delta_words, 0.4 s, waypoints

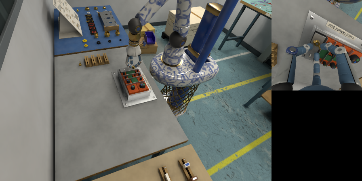R 21 604 720, 0 100 0, 25 0 -97, 24, tips 0 -20 147, 17 10 146, -18 10 146. Base. Camera 705, 5 77 64, 100 -7 0

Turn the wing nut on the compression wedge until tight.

R left 2 down 11 away 3 cw 15 open 1t500500500i500500500m500501500 B500500500
